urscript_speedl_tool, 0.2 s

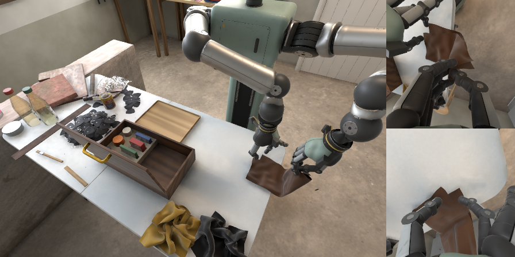R 244 688 477, 7 100 -2, 88 -5 47, 32, tips 0 -27 145, 23 102 129, 0 23 146, -23 102 130. L 317 591 354, -23 96 13, 83 26 -49, 0, tips 0 8 145, 23 3 144, 0 -8 150, -23 2 144. Base. Camera 729, -3 74 67, 100 4 0

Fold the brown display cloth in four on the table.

speedl(in_tool([-0.001, 0.000, 0.012, 0.00, 0.03, 0.13]), a=5) # right
rq_move(190) # right
set_thumb([0.000, 0.000, 0.000]) # right
set_index([0.000, 0.000, 0.000]) # right
set_middle([0.000, 0.000, 0.000]) # right
set_ring([0.000, 0.000, 0.000]) # right
speedl(in_tool([0.000, 0.000, 0.000, 0.00, 0.00, 0.00]), a=5) # left
rq_move(255) # left
set_thumb([0.000, 0.000, 0.000]) # left
set_index([0.000, 0.000, 0.000]) # left
set_middle([0.000, 0.000, 0.000]) # left
set_ring([0.000, 0.000, 0.000]) # left
set_base([0.000, 0.000, 0.00])
